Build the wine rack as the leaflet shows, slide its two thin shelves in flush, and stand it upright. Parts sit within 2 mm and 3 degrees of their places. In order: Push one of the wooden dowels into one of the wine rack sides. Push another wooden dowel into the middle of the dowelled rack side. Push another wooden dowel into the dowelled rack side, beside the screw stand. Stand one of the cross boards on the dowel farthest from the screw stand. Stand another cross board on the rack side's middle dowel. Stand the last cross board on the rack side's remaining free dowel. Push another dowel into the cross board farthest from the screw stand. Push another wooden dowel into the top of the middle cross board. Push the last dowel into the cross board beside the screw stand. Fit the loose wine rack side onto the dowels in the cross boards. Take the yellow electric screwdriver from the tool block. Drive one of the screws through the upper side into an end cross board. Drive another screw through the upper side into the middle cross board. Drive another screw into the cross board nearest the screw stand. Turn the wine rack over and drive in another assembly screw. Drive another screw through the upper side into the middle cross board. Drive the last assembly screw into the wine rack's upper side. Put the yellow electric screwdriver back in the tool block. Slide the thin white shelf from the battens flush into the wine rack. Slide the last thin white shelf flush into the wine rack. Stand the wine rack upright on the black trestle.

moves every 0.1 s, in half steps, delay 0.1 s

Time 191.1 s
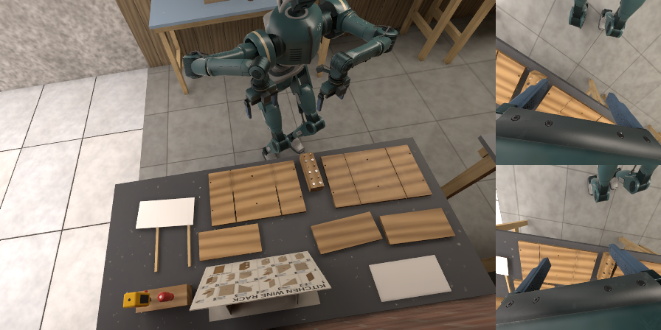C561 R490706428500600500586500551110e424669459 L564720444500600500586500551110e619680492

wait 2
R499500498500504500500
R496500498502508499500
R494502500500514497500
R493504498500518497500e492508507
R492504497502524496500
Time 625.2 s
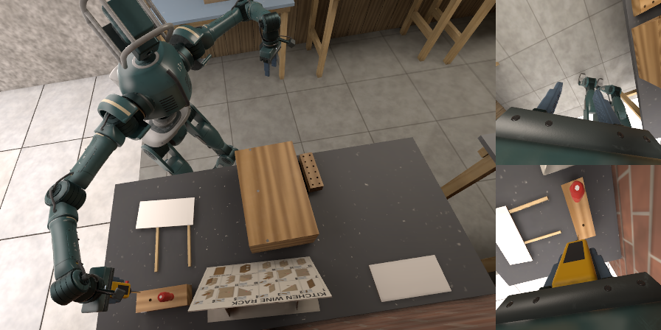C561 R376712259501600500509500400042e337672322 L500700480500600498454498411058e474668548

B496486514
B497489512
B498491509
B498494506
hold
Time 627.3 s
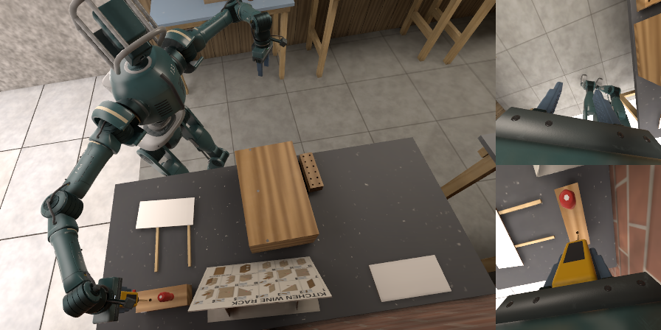C561 R379720253501600500514500401042e336673315 L493700481500600498458498409058e463668547

R504514502
R501514502
R501512502
R500506500
hold
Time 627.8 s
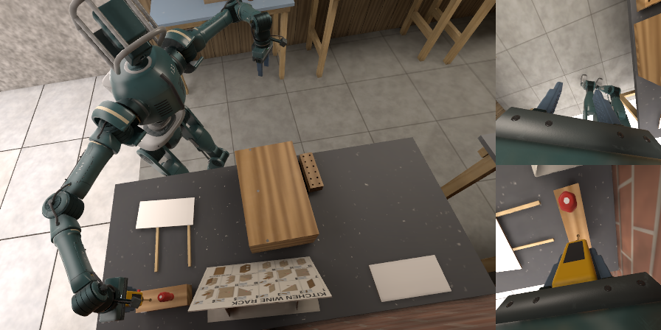C561 R381725254501600500514500401042e336674315 L493700481500600498458498409058e463668547

hold
hold
R498522501
R498546501
R497556500
R500550500
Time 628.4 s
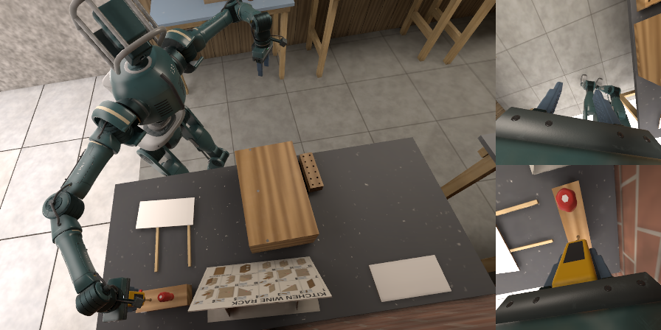C561 R381730254501600500514500401042e336674315 L493700481500600498458498409058e463668547

R500536500
R500522500
R500508500
R500504500498500501514
hold
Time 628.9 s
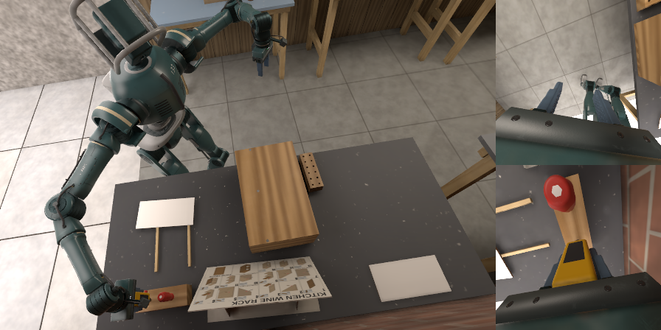C561 R381739254501600501514500401042e337675314 L493700481500600498458498409058e463668547

hold
hold
hold
hold
hold
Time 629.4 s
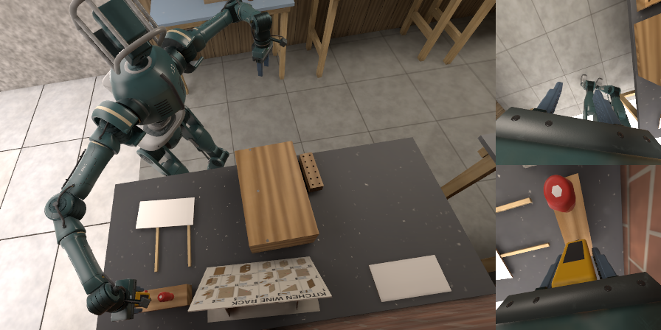C561 R381739254501600500514500401055e337675314 L493700481500600498458498409058e463668547

hold
R500500500500500500508
hold
hold
R500496500
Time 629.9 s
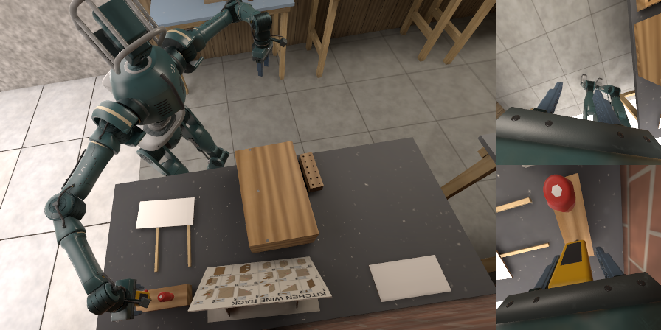C561 R381739254500600500514500401064e337675314 L493700481500600498458498409058e463668547

R500490500
R500462500
R500434500
R501418502
R501416502
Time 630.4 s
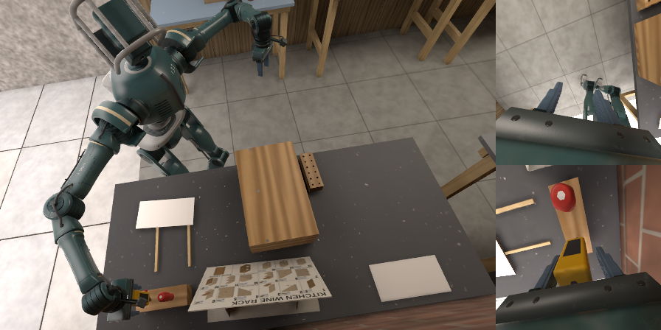C561 R381732254501600500514500401064e336674315 L493700481500600498458498409058e463668547

R500418500
R500424500
R500452500
R501482502
hold
